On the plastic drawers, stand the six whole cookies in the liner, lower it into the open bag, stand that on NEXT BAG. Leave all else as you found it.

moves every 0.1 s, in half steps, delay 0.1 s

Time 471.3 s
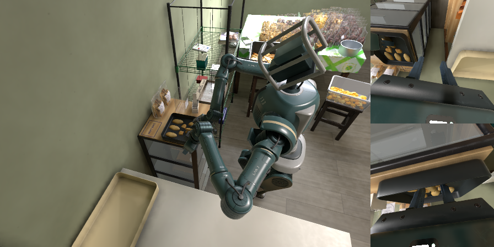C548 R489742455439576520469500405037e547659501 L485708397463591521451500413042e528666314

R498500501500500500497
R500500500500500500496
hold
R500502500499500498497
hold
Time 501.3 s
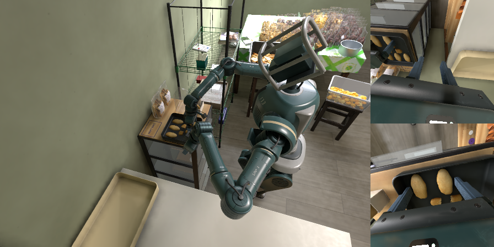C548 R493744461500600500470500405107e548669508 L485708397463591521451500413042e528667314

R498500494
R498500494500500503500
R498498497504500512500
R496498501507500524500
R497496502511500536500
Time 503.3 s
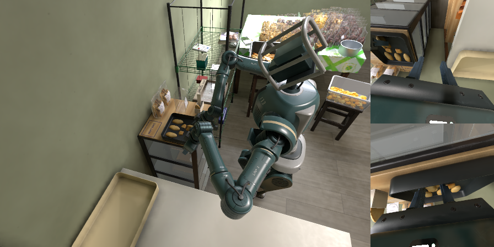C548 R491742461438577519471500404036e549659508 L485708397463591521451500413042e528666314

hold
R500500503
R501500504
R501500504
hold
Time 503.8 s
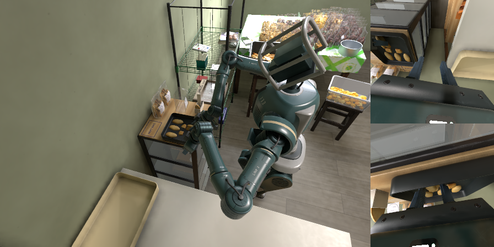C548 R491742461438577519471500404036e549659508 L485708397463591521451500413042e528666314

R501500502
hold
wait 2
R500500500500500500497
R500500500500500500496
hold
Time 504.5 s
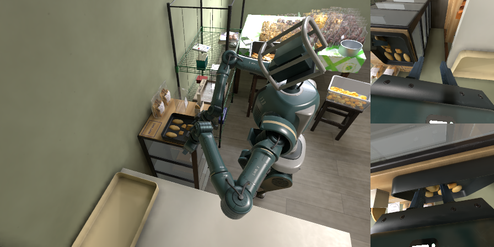C548 R491742462438577519471500404033e549658509 L485708397463591521451500413042e528666314

R500502500500500500497
hold
hold
R500502500500500500497
hold
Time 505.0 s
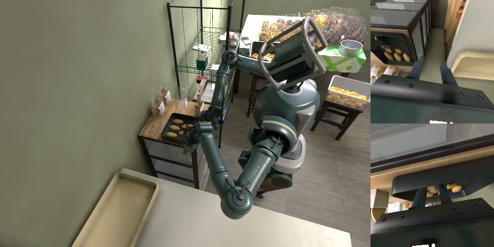C548 R491742462438576519471500404029e549658509 L485708397463591521451500413042e528666314

hold
R500502500
R500500500
R500498500
R500496500
hold
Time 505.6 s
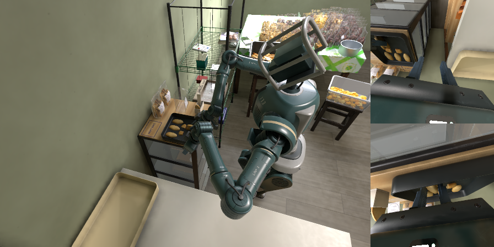C548 R491742462438576519471500404026e549658509 L485708397463591521451500413042e528666314

R498498501
hold
hold
R500500500
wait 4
R500502500502502499513
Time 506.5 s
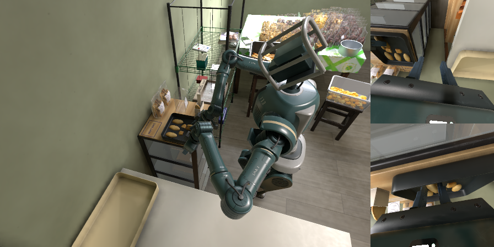C548 R491741462438576519471500404026e550658509 L485708397463591521451500413042e528666314

R503502500
R506500498500500500500
R510502497
R512502496
R510504497
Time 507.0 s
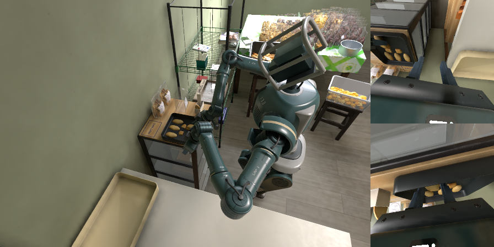C548 R492742461439577519470500405039e549658509 L485708397463591521451500413042e528666314

R504502499500500500497
R500502500500500500496
hold
R500500500500500500497
hold
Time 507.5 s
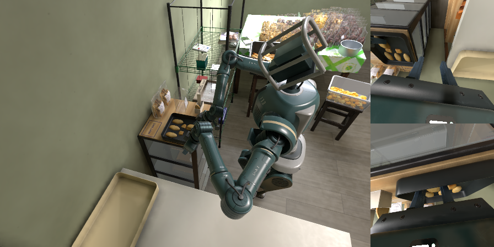C548 R493742461438576519470500405035e549658509 L485708397463591521451500413042e528666314

hold
R500500500
R498498501
R497496500
R496484501
R497472500
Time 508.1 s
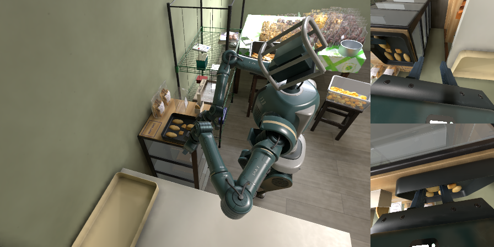C548 R493741461439577519470500405033e549658509 L485708397463591521451500413042e528666314

R498462501
R500462500
R500474500
R500490500
hold
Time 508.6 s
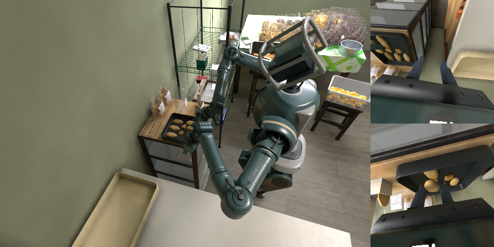C548 R493733461439577519470500405033e551653510 L485708397463591521451500413042e528666314

hold
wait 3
R501484502494502499500
R502464506487504502500
R504454516471512504500
R507450524454520504500
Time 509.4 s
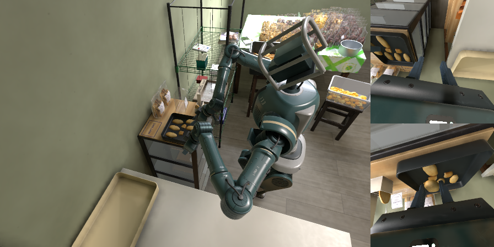C548 R493730462438577517469496405033e553651513 L485708397463591521451500413042e528666314

R510444535438528503500
R512440541428532500500
R514448547423536492500
R515456551420538481500e585528584
R514466554422536470500e582528569
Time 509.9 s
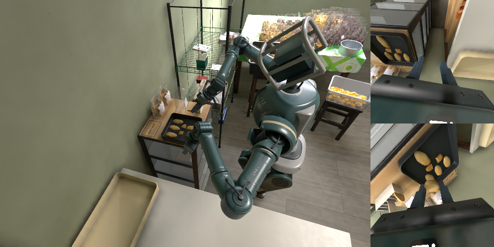C548 R496715471439578488447447434033e571654538 L485708397463591521451500413042e528666314

R514474554424534463500e575534557
R514482554428534458500
R515484556431534451500
R516488553436530445500
R515492548445528444500
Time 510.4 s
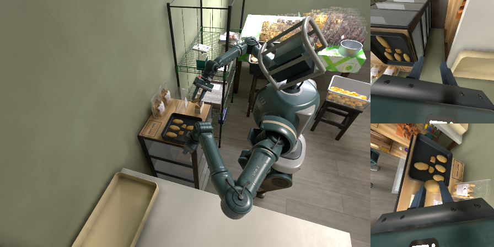C548 R500709486455575452415447498033e589664552 L485708397463591521451500413042e528666314

R512496541456522448500
R512498533465516454500
R507500524474512464500
R504502516484508474500
R503500508493504487500
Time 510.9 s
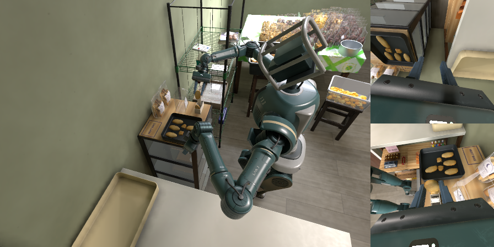C548 R504708497474566430405494529033e591670553 L485708397463591521451500413042e528666314

R501500502
hold
hold
hold
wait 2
R502518499506500498500
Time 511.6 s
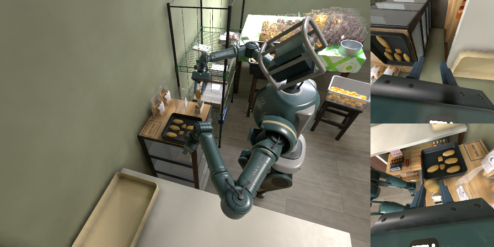C548 R504708498477566428405500531033e590670552 L485708397463591521451500413042e528666314

R502538499509502496500
R500558497e497508500
R499568498
R500568500
R500560500
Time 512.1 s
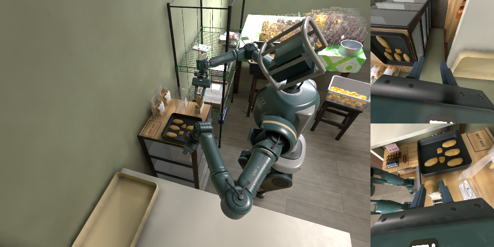C548 R504721497478569431405500532033e589673552 L485708397463591521451500413042e528666314

R500548497
R499538496
R499532498
R500530500
R500514500
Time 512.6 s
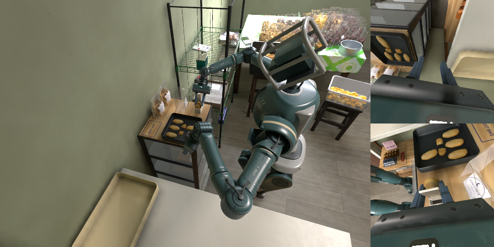C548 R504732497477569431405500531033e588679551 L485708397463591521451500413042e528666314

hold
hold
hold
R500498500500500500509
hold
hold
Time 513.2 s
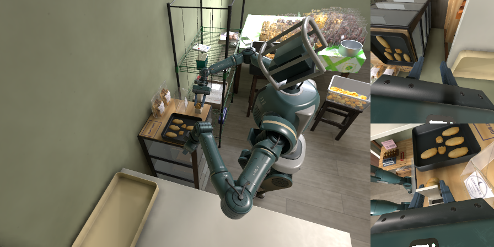C548 R504733497477569431405500531042e588679551 L485708397463591521451500413042e528666314

hold
R500490500
R500472500
R500446500
R500424500
R498414497503498505500e501456504
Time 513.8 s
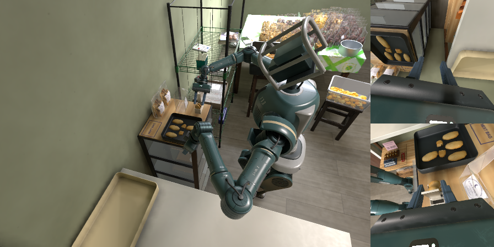C548 R504727497477569431405500531042e588677551 L485708397463591521451500413042e528666314

R493416490509496509500e500452500
R480434480516490518500e491458494
R468460466528484532500
R456484455540476542500
R445498444551468547500
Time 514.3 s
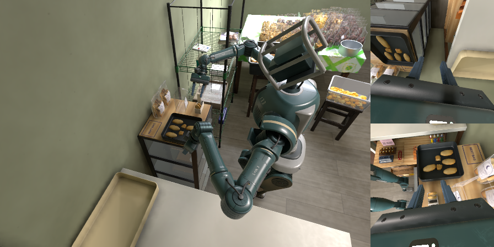C548 R500708493472574439404483524042e586666551 L485708397463591521451500413042e528666314

R435506433561458547540
R432514429569450541540
R430522430572446532540
R428532431574444524540e407462384
R429544432572442515537e412480371
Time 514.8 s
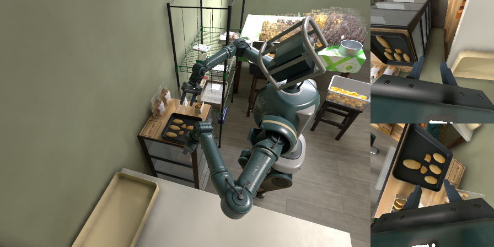C548 R483710476460587471420451465061e566656534 L485708397463591521451500413042e528666314

R433558435570440504500
R442564443561442496500
R453562455549450492500
R464552467536462492500
R476540477524474493500
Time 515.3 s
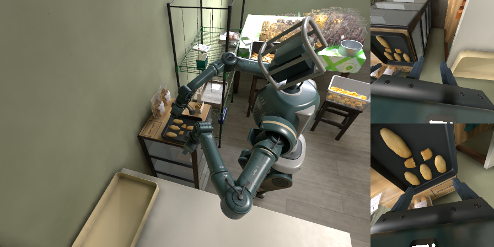C548 R466724460464593504456487411098e546659500 L485708397463591521451500413042e528666314

R486526488515486494500
R495512496506494498500
hold
hold
hold
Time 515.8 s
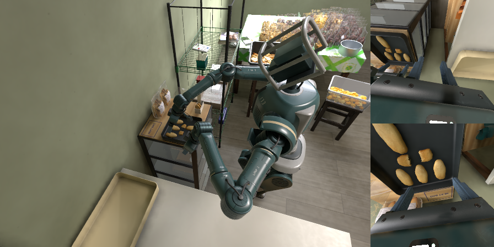C548 R462730457467594511468500405098e544665488 L485708397463591521451500413042e528666314

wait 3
R500500503 B500500501
R501500509500502500500 B500500504
R503500515500504500500 B500500507
R505500524500504500500 B500500511
R507500530500506500500 B500500514
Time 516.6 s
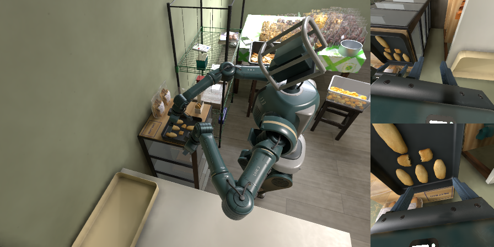C548 R462730457467594511468500405098e543664489 L485708395463591520452500412042e529666313

R508500536500508500500 B500500518
R509500540502508499500 B500500520
R510500545502508499500 B500500521
R510500545499508498500 B500500521
R510500545499508498500 B500500521
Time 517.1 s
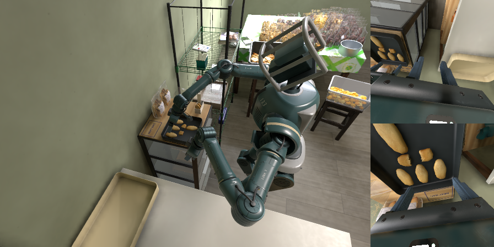C548 R462730457468594511468500405098e540662493 L487708387462591518458500409042e537666308

R510500542500508500500 B500500521
R510500537500508500500 B500500519
R507500534500508500500 B500500517
R505500528500506500500 B500500514
R505500521500504500500 B500500511
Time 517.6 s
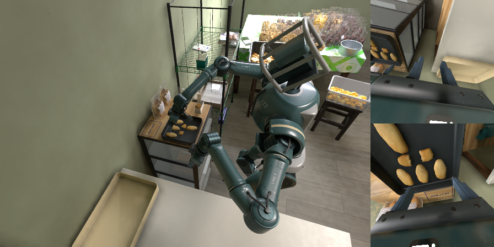C548 R462730457468594511468500405098e537660497 L490708378461591515464500407042e546666303

R502500513 B500500507
hold
hold
R500500500
hold
hold
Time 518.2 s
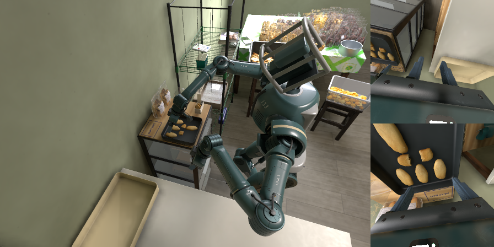C548 R462730457468594511468500405098e536659498 L491708376460591514467500406042e548666302

R498506501503500508500
R497512502505500514500
R497518502506500523500
R497520502508500529500
R498522501509500530500
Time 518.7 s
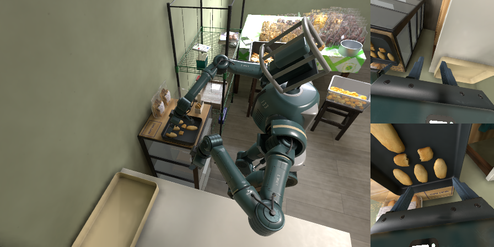C548 R462733457456589515468500405098e536659499 L491708376460591514467500406042e548666302

R497522500510500527500
R497526500508500521500
R496528501505500514500
R496528501503500508500
R497526502
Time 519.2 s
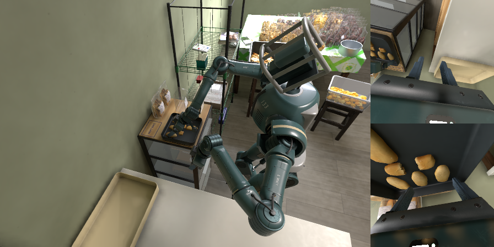C548 R461739457440577520468500405098e535659497 L491708376460591514467500406042e548666302

R498516501
R500506500500500500460
R500502500500500500460
R500500500500500500460
R500500500500500500460
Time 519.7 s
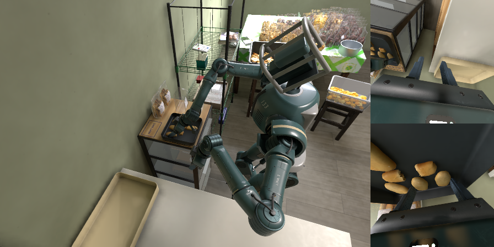C548 R460742458439576521468500405082e535662496 L491708376460591514467500406042e548666302

R500500500500500500460
R500500500500500500468
hold
R500502500
hold
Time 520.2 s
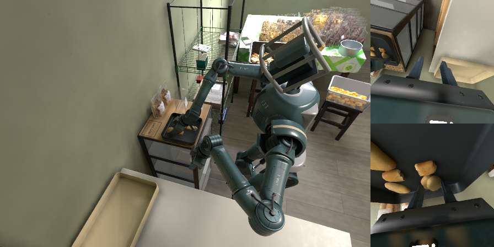C548 R460742458439576521468500405037e535662496 L491708376460591514467500406042e548666302

hold
hold
R501500502
R501500504
R503500510
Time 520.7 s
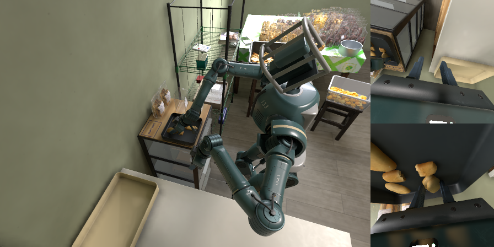C548 R461742458439576521468500405036e535662496 L491708376460591514467500406042e548666302

R505500514
R506500518
R505500521
R505500521
R504498516
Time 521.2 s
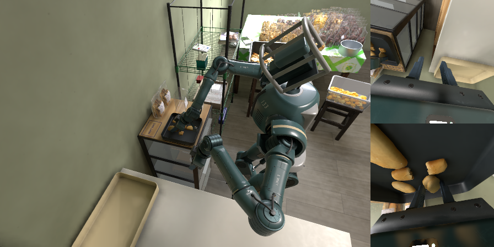C548 R462742462439576521468500405036e536661500 L491708376460591514467500406042e548666302

R504498509
R502500503
hold
hold
hold
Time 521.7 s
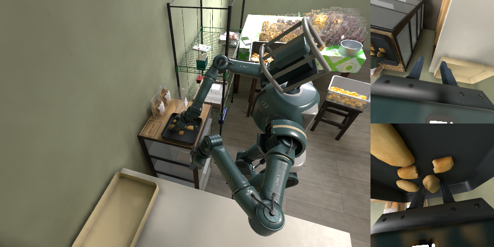C548 R463742464439576521468500405036e536660502 L491708376460591514467500406042e548666302

R500500500500500500497
R500500500500500500496
hold
R500500500499500498497
hold
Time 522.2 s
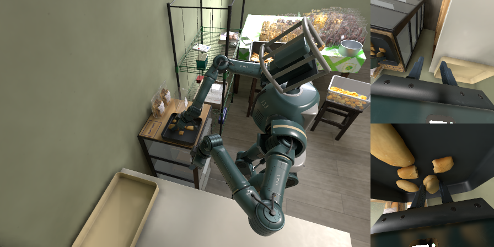C548 R463742464439576521468500405030e536660502 L491708376460591514467500406042e548666302

R500502500500500500497
hold
R500502500
R500500500
R500498500
hold
